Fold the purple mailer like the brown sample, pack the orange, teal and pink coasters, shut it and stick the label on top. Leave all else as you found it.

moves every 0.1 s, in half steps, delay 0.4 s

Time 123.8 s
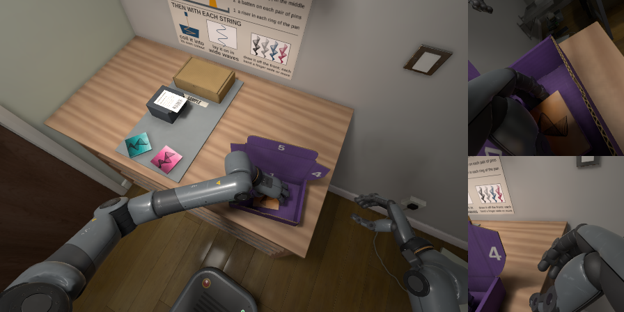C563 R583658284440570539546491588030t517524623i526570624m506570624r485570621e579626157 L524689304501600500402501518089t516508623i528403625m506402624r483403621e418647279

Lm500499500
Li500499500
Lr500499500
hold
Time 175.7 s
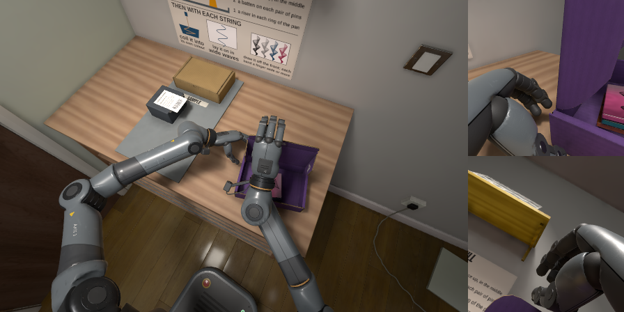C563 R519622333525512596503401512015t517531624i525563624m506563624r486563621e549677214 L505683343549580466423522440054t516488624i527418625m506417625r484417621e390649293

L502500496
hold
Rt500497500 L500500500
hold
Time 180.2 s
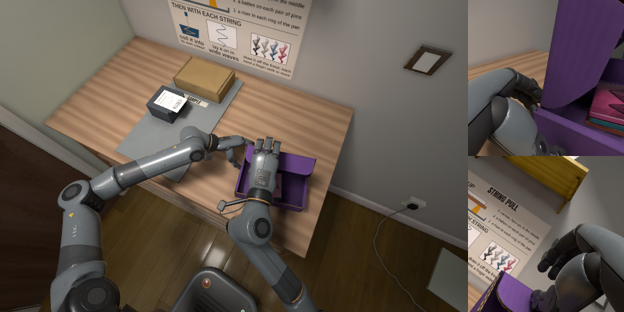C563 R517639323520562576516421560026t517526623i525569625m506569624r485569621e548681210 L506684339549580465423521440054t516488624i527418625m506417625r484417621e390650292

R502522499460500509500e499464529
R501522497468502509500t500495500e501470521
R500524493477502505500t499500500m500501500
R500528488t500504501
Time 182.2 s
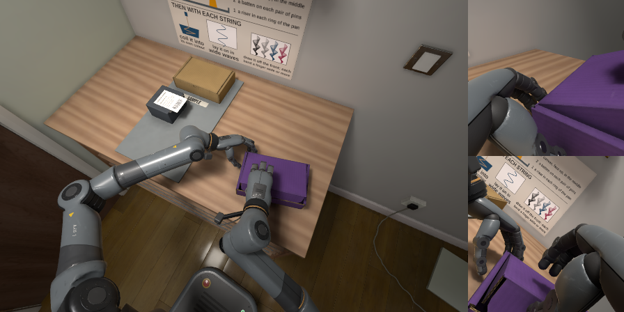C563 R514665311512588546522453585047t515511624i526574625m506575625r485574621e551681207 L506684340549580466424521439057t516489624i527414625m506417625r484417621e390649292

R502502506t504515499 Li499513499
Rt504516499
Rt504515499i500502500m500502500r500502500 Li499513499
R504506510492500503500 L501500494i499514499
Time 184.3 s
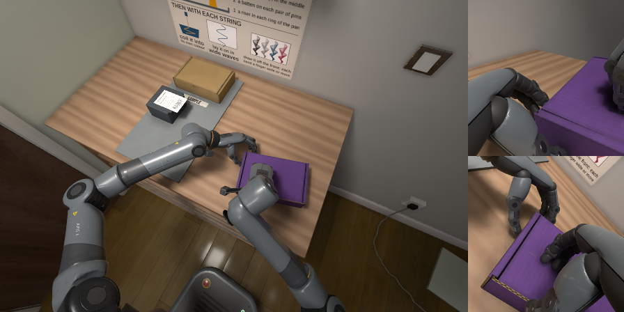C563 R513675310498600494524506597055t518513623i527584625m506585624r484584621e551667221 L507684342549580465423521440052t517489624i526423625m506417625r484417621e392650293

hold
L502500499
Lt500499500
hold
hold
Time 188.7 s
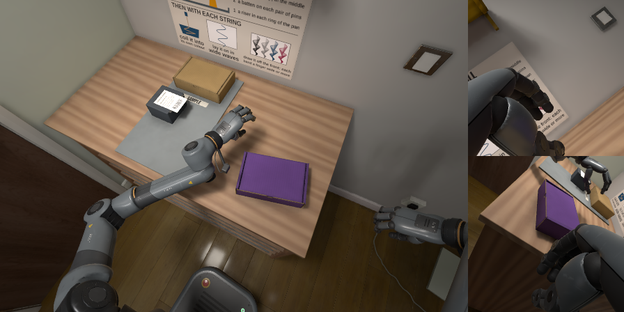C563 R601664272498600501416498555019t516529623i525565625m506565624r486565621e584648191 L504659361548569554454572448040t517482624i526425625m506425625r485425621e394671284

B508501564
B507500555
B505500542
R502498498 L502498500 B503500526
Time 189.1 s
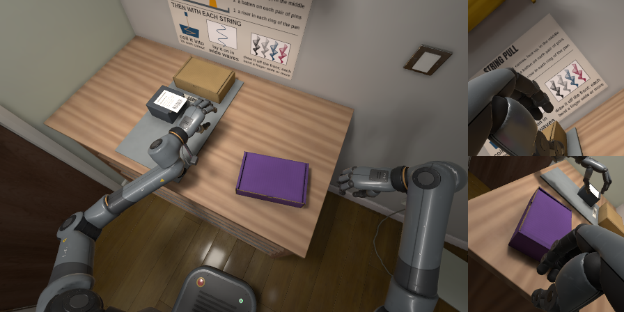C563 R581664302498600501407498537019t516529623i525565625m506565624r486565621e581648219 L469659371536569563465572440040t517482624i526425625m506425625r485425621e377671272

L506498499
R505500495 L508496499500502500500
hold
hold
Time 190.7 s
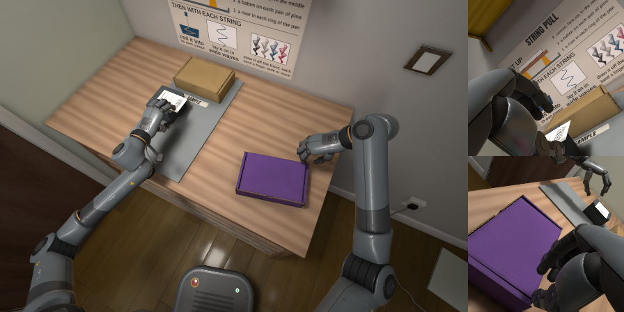C563 R559664326498600500402498520019t516529623i525565625m506565624r486565621e574648243 L437662375524569568477572435040t517482624i526425625m506425625r485425621e364672260

L506504529t500495499i500503499r500501500
L504504530t500489498i499507499m500504499r500502500
L504502528t500499500i500501500m500501500
L506500525t500495500i500503500m500502500
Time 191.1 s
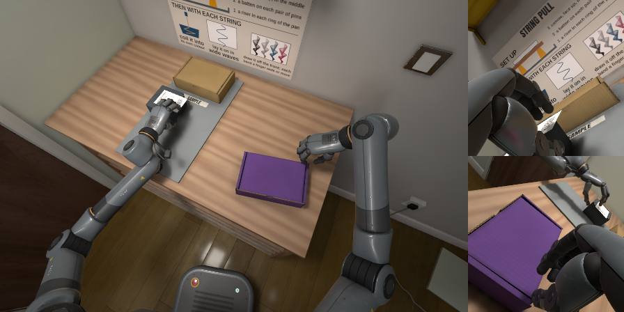C563 R559664326498600500402498520019t516529623i525565625m506565624r486565621e574648243 L438669382524569568477572434036t517480624i526427625m506426625r485426621e371676262

L502498516t500506501i500496501m500500501
hold
hold
Lt500497500i500503500m500503500r500503500
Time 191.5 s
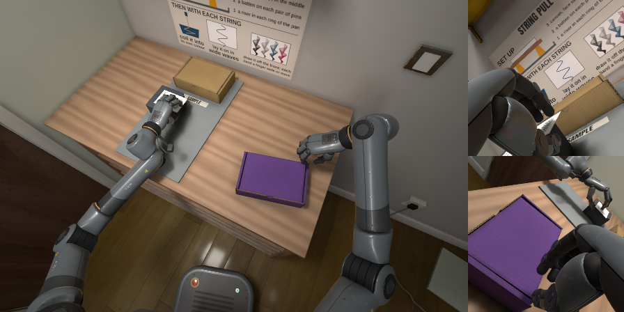C563 R559664326498600500402498520019t516529623i525565625m506565624r486565621e574648243 L439670388524569568478572434027t517473623i526431624m506429624r485428621e376675266

Lt500495500i499506500m500506500r500505500
hold
Lt500496500i499506500m500506500r500505500
Lt500497500i499506500m500506500r500505500
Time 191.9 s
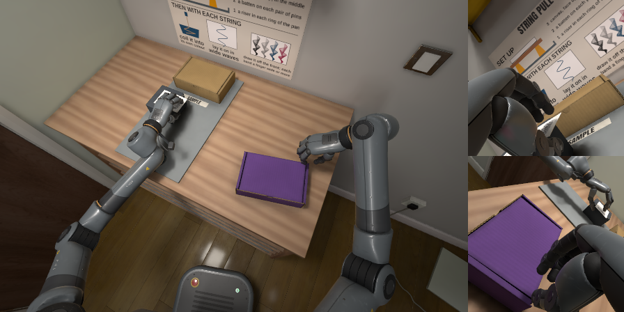C563 R559664326498600500402498520019t516529623i525565625m506565624r486565621e574648243 L439670390524569568478572434033t517478623i526428625m506429625r485428621e377675268

Lt500497500i499506500m500506500r500505500
Lt500496500i499506499m500506499r500505500
Li499507499m500506499r500505500
Lt499496500i499506500m500506500r500505500
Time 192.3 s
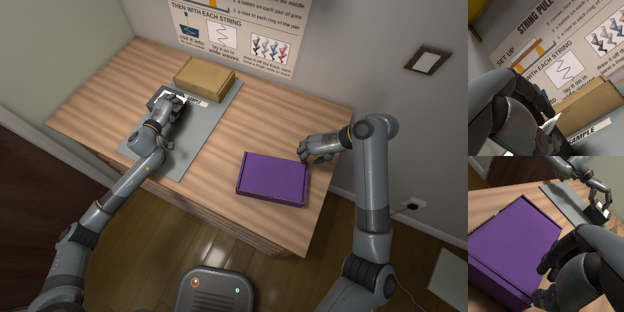C563 R559664326498600500402498520019t516529623i525565625m506565624r486565621e574648243 L439670390524569568478572434020t517472623i525436625m506436625r486434621e377675267

Lt499496500r500505500
Lt500496500i500505500m500505500r500505500
Lt500495500m500501500r500505500
Lt500495500r500505500
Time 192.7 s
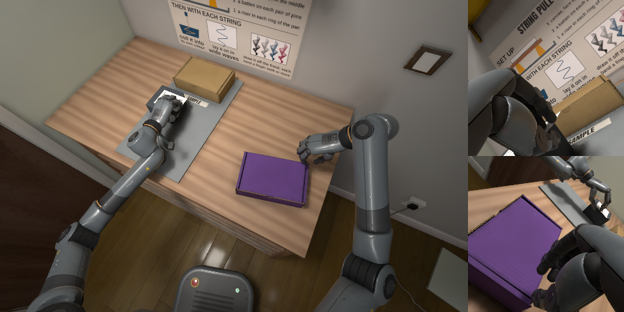C563 R559664326498600500402498520019t516529623i525565625m506565624r486565621e574648243 L439670390524569568478572434008t517468624i524443624m506443624r486440621e377675267

L500502500t500495500
Lt501493498i500505498m500504498r500502499
Lt503480491i499512494m500508496r500504498
Lt505469484i498520490m500512494r501506497
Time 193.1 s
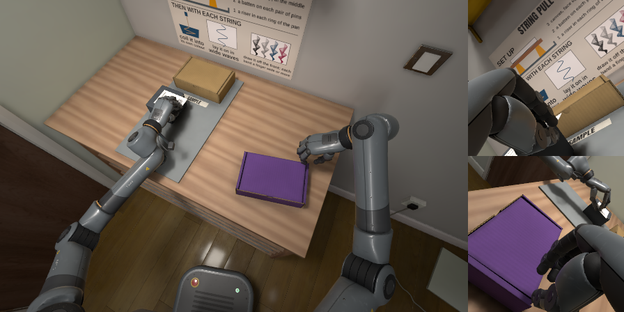C563 R559664326498600500402498520019t516529623i525565625m506565624r486565621e574648243 L439670390524569568478572435000t517464624i524448625m506446625r487446621e377675268

Lt505467482i498520490m500512494
L500504498498500500500m500512494r501507497
hold
Li498520490
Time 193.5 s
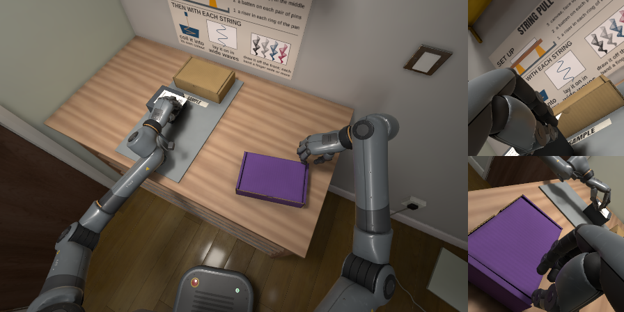C563 R559664326498600500402498520019t516529623i525565625m506565624r486565621e574648243 L439670390524569568477572435000t517461623i524449624m506447625r487446621e377675268

hold
hold
L498492500
L498480500
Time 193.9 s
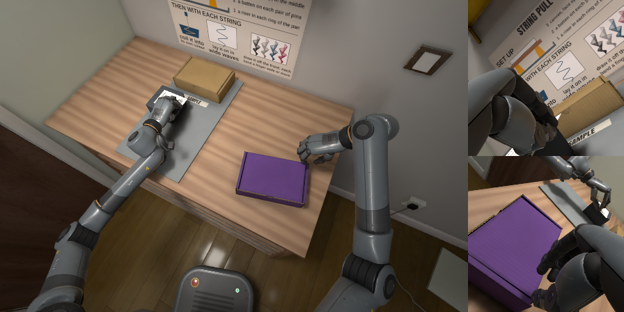C563 R559664326498600500402498520019t516529623i525565625m506565624r486565621e574648243 L440669390524569568477572435000t516460622i524450624m506447625r487446621e377674268

L498470498
L498460498t509470484
L498436498i499516491r500506497e482460517
L499414496e479448521
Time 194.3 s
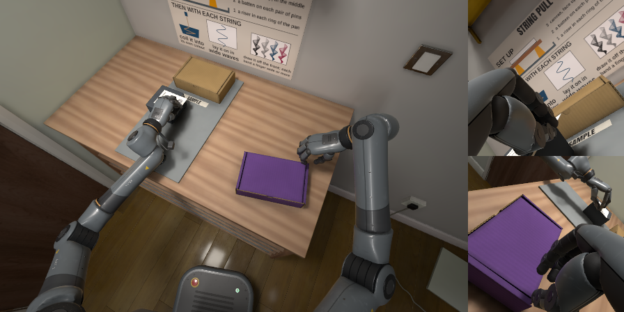C563 R559664326498600500402498520019t516529623i525565625m506565624r486565621e574648243 L440669390524570568477572434000t515459622i524451624m506448624r487448621e377674268

L514416488t509474486i499514492m500513493r500501500e487456520
L533432475t508473485i499514493m500512494r500499501e496474515
R502500500 L556460457502500500500e509498509
L574484441r500501500
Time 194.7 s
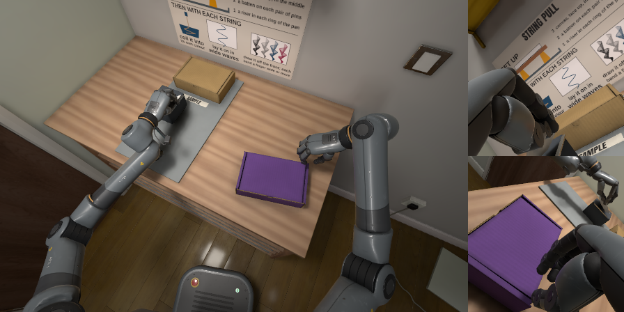C563 R559664326498600500402498520019t516529623i525565625m506565624r486565621e574648243 L439657390524569568477572434000t514455621i523457622m506448625r487453618e374669270

L585498431504502499500r500501500
L587502431t508472485i499514492
L589506430502502500500r500501500
L587504431502500498500e543526502
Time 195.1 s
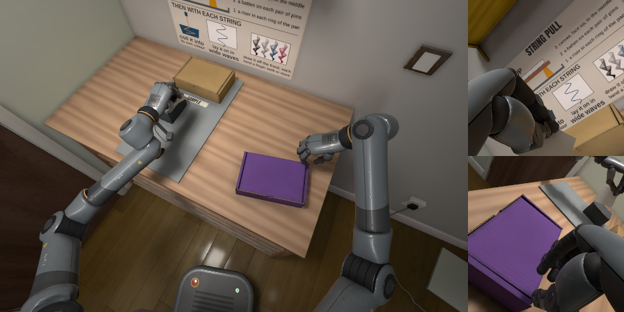C563 R559664326498600500402498520019t516529623i525565625m506565624r486565621e574648243 L448646383524569568477572435000t513455620i523457622m506447625r487453619e373663274

L586504429504500497500e545524503
R498500500 L584504429r500501500
L584504429502502500500
L587502430502502500500
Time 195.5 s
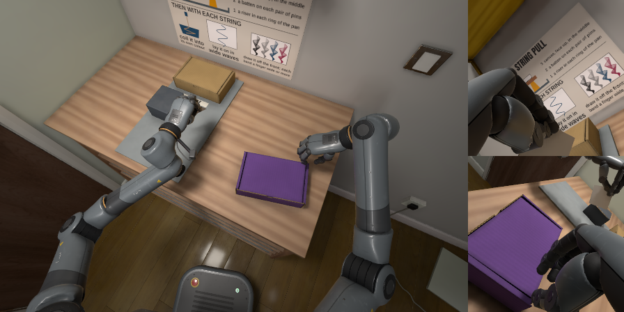C563 R559664326498600500402498520019t516529623i525565625m506565624r486565621e574648243 L467647368525568569477574436000t513455621i523457622m506447625r487454619e381670274

L587504430502502500500r500501500e559512503
L587504430502502500500e561508503
L586506428504502499500e565508500
L586506428r500501500e569506500
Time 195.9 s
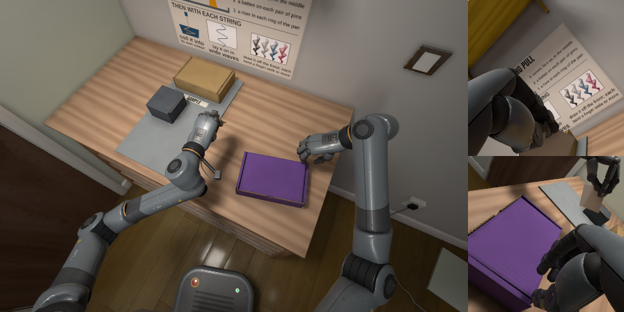C563 R559664326498600500402498520019t516529623i525565625m506565624r486565621e574648243 L485648353526566571478575438000t513455621i523457622m506447625r488455619e391675274

L586504429502502498500e572502497
L587504430502502498500e566486506
L586504429r500501499e560460523
L583504431502502500500e560454523
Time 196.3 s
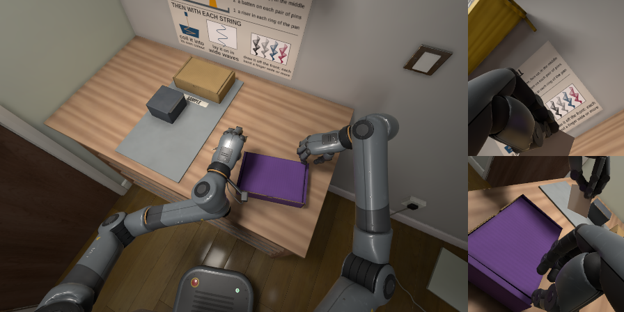C563 R559664326498600500402498520019t516529623i525565625m506565624r486565621e574648243 L504649338527564572477576440000t513455621i523457622m506447625r488456619e405677275

L574508442502502500500e561472505
L566512454502502500500e559490489
L552518470e547496487
L540520484500500500500m500513493
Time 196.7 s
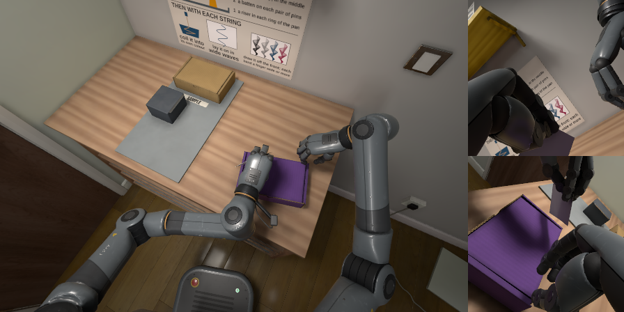C563 R559664326498600500402498520019t516529623i525565625m506565624r486565621e574648243 L523650323528563572478577441000t513455621i523457622m506447625r488456619e419674277

L521514495
hold
hold
hold
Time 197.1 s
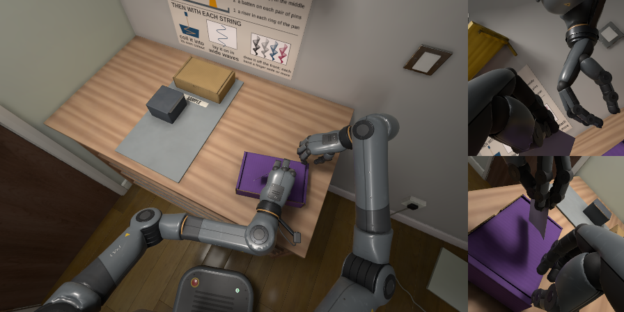C563 R559664326498600500402498520019t516529623i525565625m506565624r486565621e574648243 L536653315528562573477578442000t513455621i523457622m506447625r488456619e431670276

hold
L495500505513504494500
L492500511528510488500
L488504514534512485500
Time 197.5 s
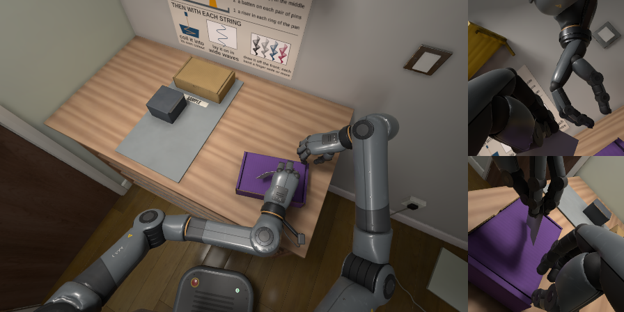C563 R559664326498600500402498520019t516529623i525565625m506565624r486565621e574648243 L538654314528563573477578442000t513455621i523457622m506447625r488456619e434670275

L490506514530510485500
L497514507523508489500
L504522497515506494500
L507528491508502497500
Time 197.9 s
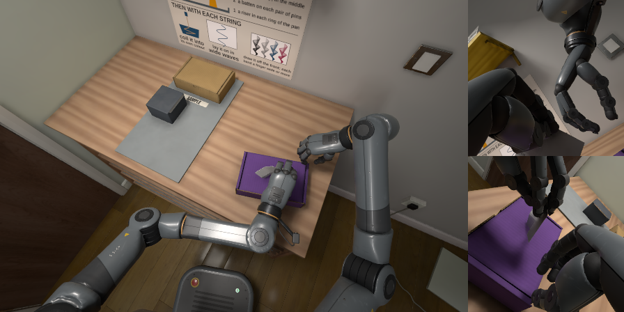C563 R559664326498600500402498520019t516529623i525565625m506565624r486565621e574648243 L537653316534551579480586454000t513455621i523457622m506447625r488456619e430670277

R502500498 L510530488504500497500e507504495
L510530488
R500500500 L509528491r500500501
L507526493500500500500t507478489i499510495m500514494r500499501
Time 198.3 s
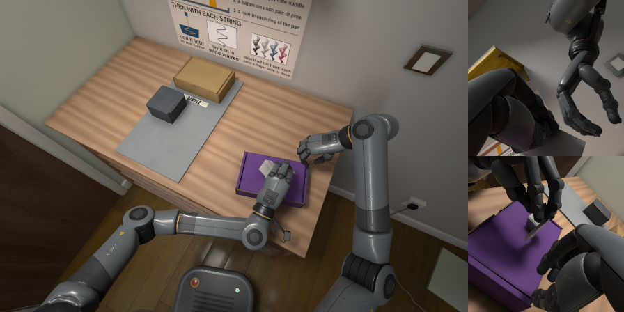C563 R559664326498600500402498520019t516529623i525565625m506565624r486565621e574648243 L537657317541536584484593468000t513455621i523457622m506447625r488456619e424671278

L505522491t507482491i499508496m500512494
R498498500 L505522491t507482492
R504502501 L509532495t507484494i499507497m500511495r500501500
L514540498t506488496i500505498m500509496
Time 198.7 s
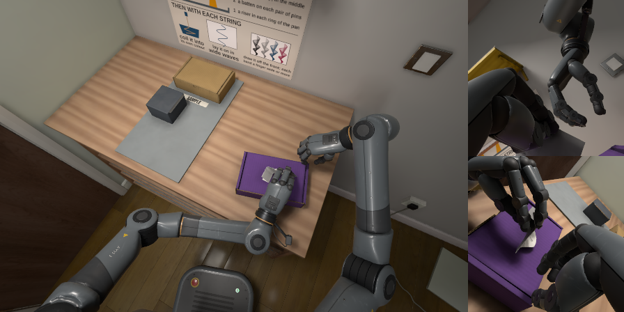C563 R559664326498600500402498520019t516529623i525565625m506565624r486565621e574648243 L539663315541534584485594469000t513454621i523457622m506446626r488455619e426672276

R507508507 L507502509500500500500r500501500 B500500500
Lt506487495i499506497m500510495
L507504509
hold
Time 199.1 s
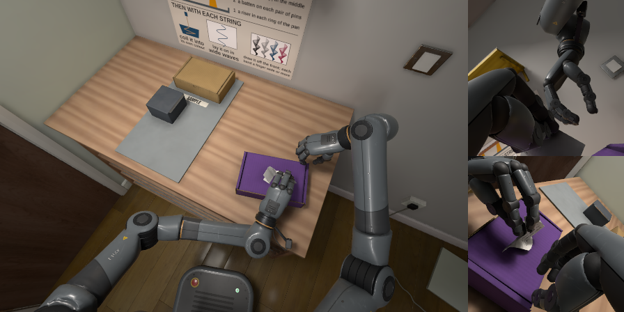C563 R558663325499600501402499519019t516529623i525565625m506565624r486565621e574648243 L539664313542533584486594470000t513455621i523456623m506446626r488455620e427673275

hold
L505502503
L504496499
L501492496t505487494
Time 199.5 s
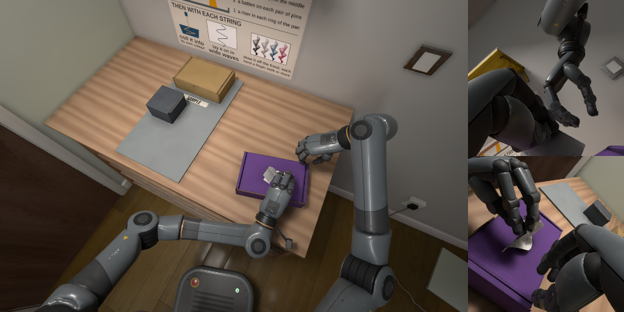C563 R558663325499600501402499519019t516529623i525565625m506565624r486565621e574648244 L539663313542533584486594470000t512455621i523456622m506446626r488455620e427673275

L497486492i500505498
R496496499 L493490495t504488494m500509496
Lr500499500
L498502500i500504498
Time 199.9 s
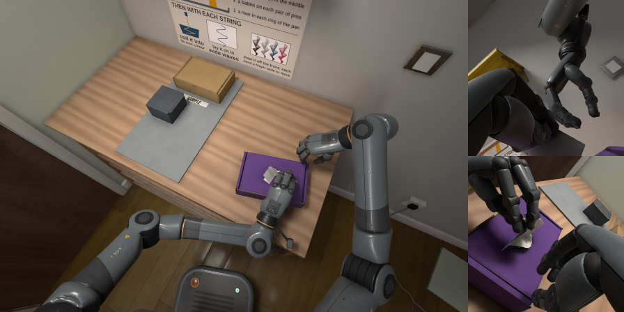C563 R559664326498600500402498520019t516529623i525565625m506565624r486565621e574648243 L540663313542533584486594470000t512455621i523456622m506446626r488455620e427673275

Lt503488494m500508496
L500496500t504488495i500504498
L500484500t505487495m500509496r500501500
L500474500
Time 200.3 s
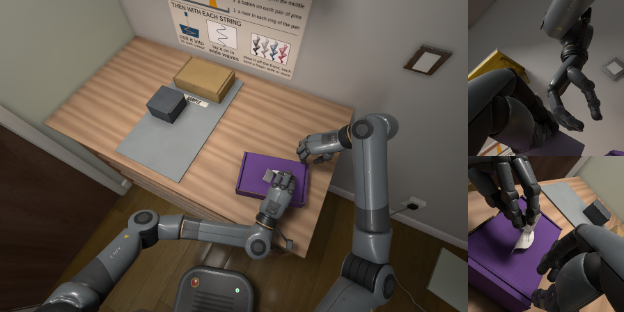C563 R559663326498600500402498520019t516529623i525565625m506565624r486565621e574648244 L539661312542533584486594470000t512456621i523457622m506447626r488455620e427673275

L500470500t506486495i500504498
L500470500
L500470500t506485494m500509495
L500470500t506484494i500505498r500500499
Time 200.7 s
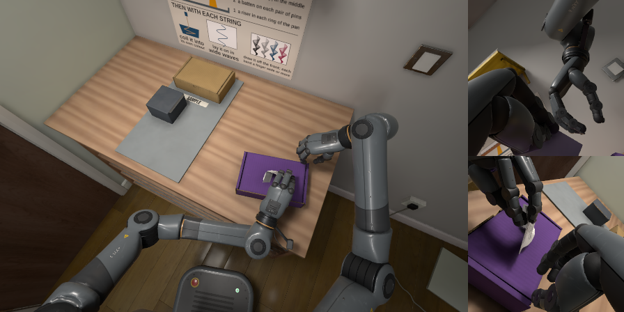C563 R559664326498600500402498520019t516529623i525565625m506565624r486565621e574648244 L539659312542533584486594470000t512456621i523458622m506447626r488455620e427673276

L500470500t506484494m500510495
L502470498t507483494i499507497
L500470498t507480491i499509495m500512494r500501500e505486507
L500472500
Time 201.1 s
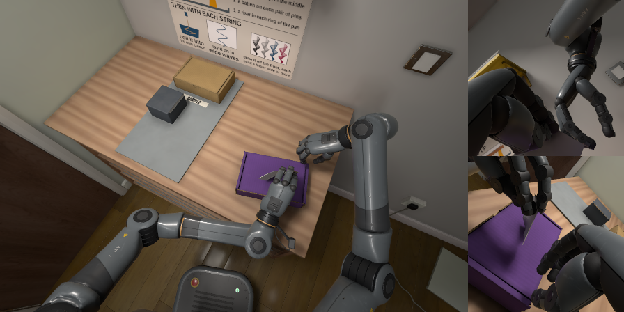C563 R559664326498600500402498520019t516529623i525565625m506565624r486565621e574648244 L539653312542533584486594470000t512456621i523458622m506447626r488455620e427671276

L498484500
Lt507480491m500513493
L500500500
hold
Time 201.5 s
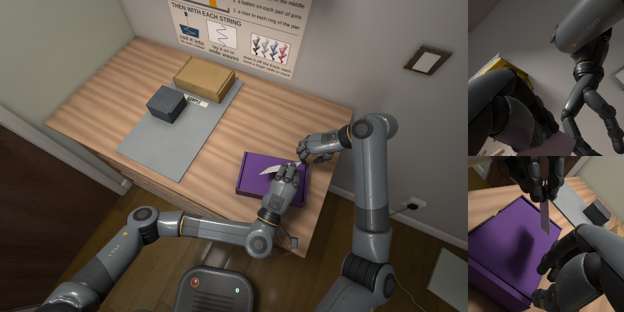C563 R559664326498600500402498520019t516529623i525565625m506565624r486565621e574648244 L539646312542533584486594470000t512455621i523458622m506447626r488455620e428669277

L500502500500500502500
L501512506502502512500
L502520512503506524500
L502524514504506528500
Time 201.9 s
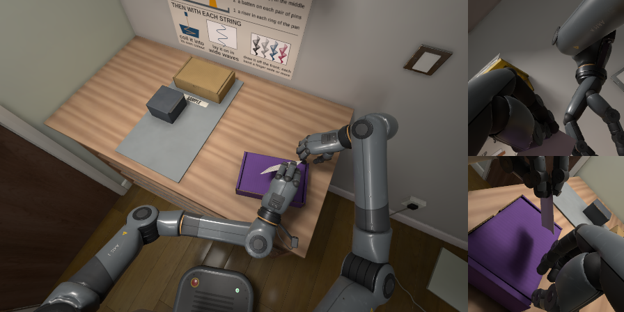C563 R559664326498600500402498520019t516529623i525565625m506565624r486565621e574648244 L539645312542533584486594470000t512455621i523458622m506447626r488455620e428669278

L504524512502506528500
L506524511502506528500
L506524511504508528500e486480516
L504524514504506528500
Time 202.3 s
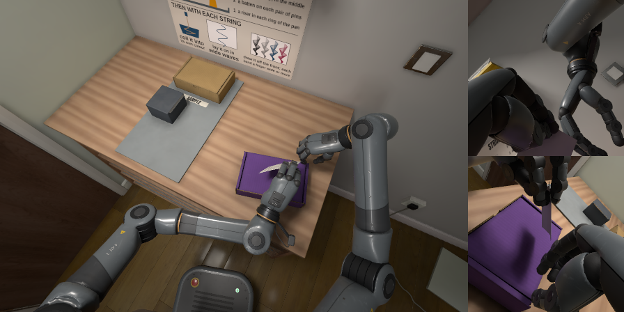C563 R559664326498600500402498520019t516529623i525565625m506565624r486565621e574648244 L540648313540536584475593472000t512455621i523458622m506447626r488455620e427668279

L502524514504506528500
L504524512502506528500
L504524512502506528500r500499500
L506526511504508528500
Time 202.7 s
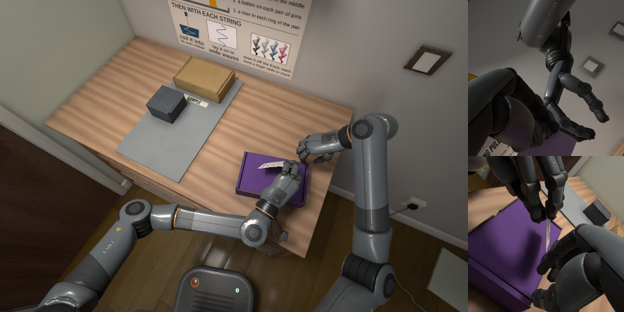C563 R559664326498600500402498520019t516529623i525565625m506565624r486565621e574648244 L541654316536542583455586476000t512455621i523458622m506447626r488455620e424665281

L504524512504506526500
Lr500502499
L500502502499502504500r500502499
Le499492504
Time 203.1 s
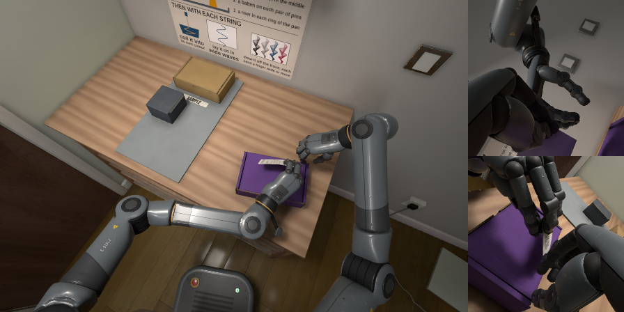C563 R559664326498600500402498520019t516529623i525565625m506565624r486565621e574648244 L541659319530547583437575480000t512455621i523458622m506447626r488455620e422661284

L500498500500500500500
hold
L500504498
L499516496
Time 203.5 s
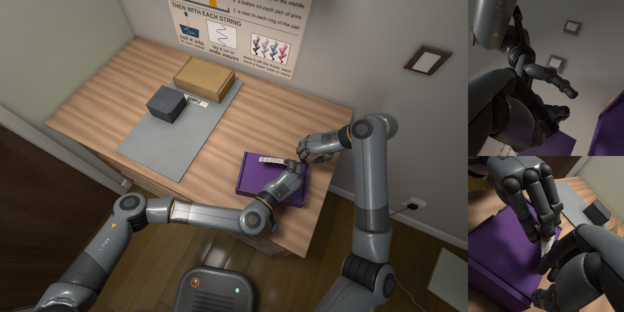C563 R559664326498600500402498520019t516529623i525565625m506565624r486565621e574648244 L542662320528549582430569483000t512455621i523458622m506447626r488455620e422659285

L497526494
L497526492
R492500501500498500500 L499520490m500514492
R467504507500496500500e500492502 L498514486
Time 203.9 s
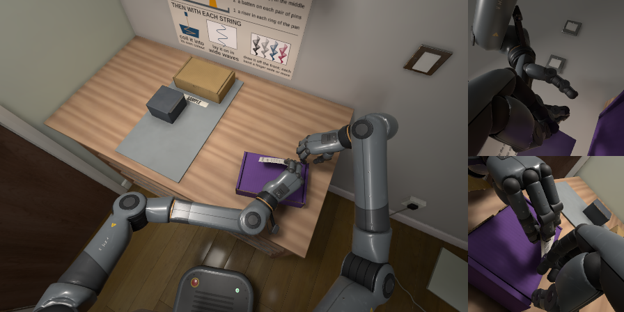C563 R559664326498600500402498520019t516529623i525565625m506565624r486565621e574648244 L542662320528549582430569483000t512455621i523458622m506447626r488455620e422658285

R439508511500494500500e497494507 L496510484
R429510512500494500500e490502514 L494506485r500501500
R427512513500492500500 L494506485r500500501
R433512510500494500500 L496506486
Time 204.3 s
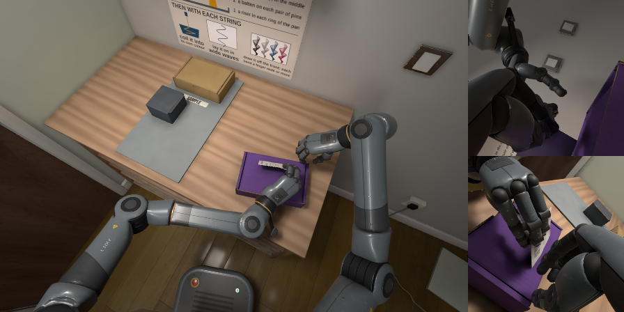C563 R557664326498600500402498519019t516529623i525565625m506565624r486565621e574648244 L541667318528549582430569483000t512455621i523458622m506447626r488455620e421661284

R436514507500494500500 L498508486r500500499
R440516505 Lr500501499
R444516504500496502500
R446518502500496502500 L500498500
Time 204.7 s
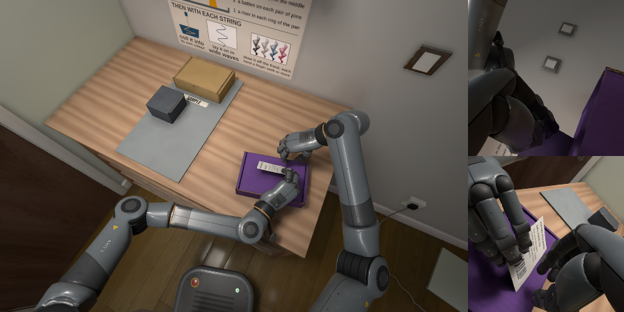C563 R543666329499600500401499514019t516529623i525565625m506565624r486565621e572648246 L540669315528549583430569483000t512455621i523458622m506447626r488455620e421663283

R452518501
R470510500500498500500
hold
hold
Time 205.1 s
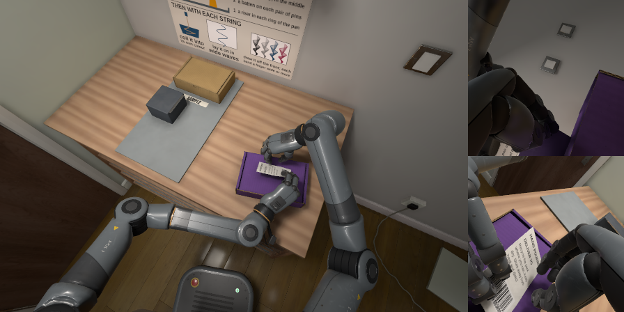C563 R530670330498600500401498510019t516529623i525565625m506565624r486565621e568651249 L540670313528549582430569483000t512455621i523458622m506447626r488455620e421664283

hold
R503508493500508500500
R504516485500516500500
R504516485502514500500
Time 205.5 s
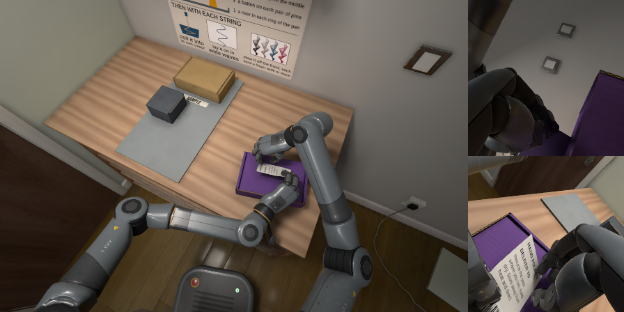C563 R525672330498600500400498509019t516529623i525565625m506565624r486565621e566653250 L540670313528549582430569483000t512455621i523458622m506447626r488455620e421664283

R503514490
R497516494500504500500t501499500 Lm500515492
R497516496498504500500
R500516498 Lt508477489i499511495m500515491r500501499
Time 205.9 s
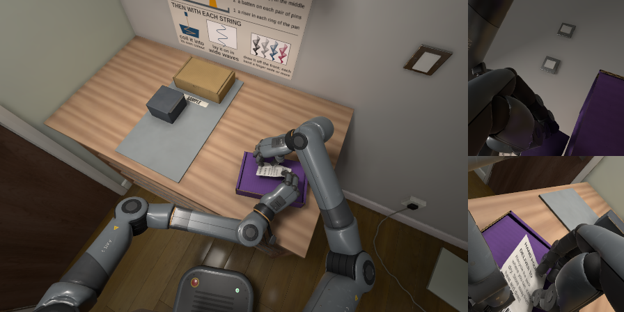C563 R525674329498600500401498516019t516529623i525565625m506565624r486565621e568655248 L540670313528549582430569483000t512455621i523458622m506447626r488455620e421664283

Ri500501500 Lt508473486i499512493m500516490r500502499
Rt502500501 Lt509470484i499515492m500517490
hold
Ri500499500 L500500502
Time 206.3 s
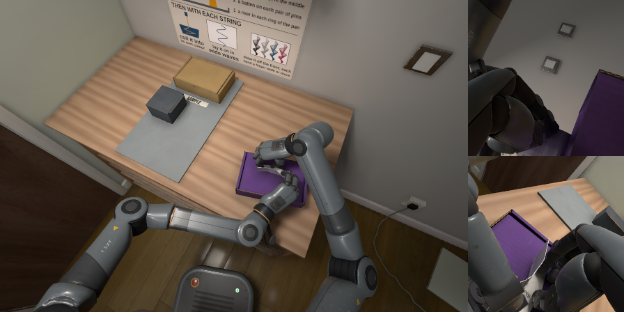C563 R525675327499600501402499519020t516528623i525565625m506565624r486565621e569656245 L540670313528549582430569482000t513455621i523458622m506447626r488455620e421664283

R502516498t502505499i500496499m500498499 Lt509470483m500518489
Rt502510497i499494498m500497499
Rt502512497i499493498m500497499
Rt502508498i500497499 Lt508474486i499512493m500515491
